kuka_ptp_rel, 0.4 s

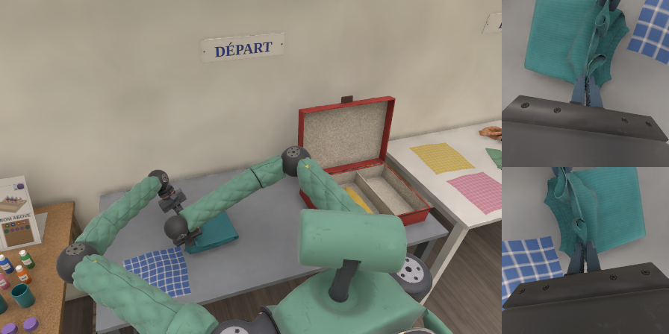R joints 96 2 -108 97 -107 94 96, 704 184 72, 37 -34 -86, -5 -94 34, 7. L joints 87 39 -98 81 119 -83 -141, 838 186 73, -36 -35 -86, -8 94 -34, 5. Torso joints 623. Base. Camera -237 365 1192, 71 -33 -62, -41 -91 1

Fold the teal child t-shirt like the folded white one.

R: PTP_REL {A1 -1.44, A2 -1.04, A3 -1.22, A4 -1.46, A5 -0.85, A6 -0.35, A7 -0.16}
R: GRIP(6.3)
L: PTP_REL {A1 -1.91, A2 0.28, A3 0.48, A4 -0.39, A5 -0.55, A6 1.30, A7 -1.48}
L: GRIP(6.7)
SET_torso({t1 1.0})
